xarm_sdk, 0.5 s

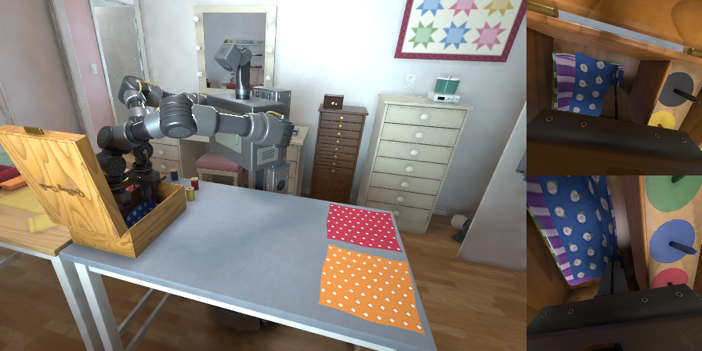R 504 -9 54, 3 3 -100, 58 -81 -1, 2. L 644 91 54, 14 10 -99, 58 -82 0, 2. Base. Camera 735 958 590, -59 -69 -42, -77 64 3
right.set_servo_cartesian([504.2, -8.6, 54.0, -179.7, -2.1, 35.5])
right.set_gripper_position(15)
left.set_servo_cartesian([643.8, 90.9, 53.6, -179.8, -9.9, 35.2])
left.set_gripper_position(15)
base.move(0.0, 0.0, 0.0)

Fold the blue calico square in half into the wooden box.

right.set_servo_cartesian([508.2, -14.7, 45.8, -179.7, -2.2, 35.5])
right.set_gripper_position(0)
left.set_servo_cartesian([647.8, 85.5, 45.3, -179.9, -10.0, 35.2])
left.set_gripper_position(2)
